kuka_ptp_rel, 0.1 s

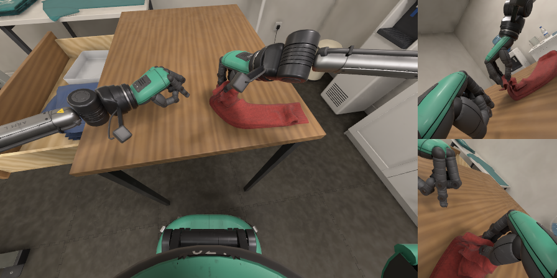R joints 112 54 -104 122 47 -41 57, 540 -46 888, 25 17 -95, 78 54 30, 1, tips 15 37 125, 22 52 126, 5 53 128, -13 47 122, -28 49 109. L joints 64 72 -69 126 -26 2 97, 500 69 891, 41 -58 -70, -41 57 -71, 0, tips 21 -44 81, 17 -48 125, 6 -44 74, -10 -40 66, -22 -39 60. Torso joints 162. Base. Head 0 46. Camera 177 0 1186, 51 0 -86, 0 -100 0

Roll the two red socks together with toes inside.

R: PTP_REL {A1 -1.15, A2 1.02, A3 0.49, A4 1.12, A5 -3.17, A6 0.42, A7 1.76}
R: GRIP(0.0)
L: PTP_REL {A1 -0.12, A2 0.01, A3 0.12, A4 -0.02, A5 0.01, A6 0.05, A7 -0.02}
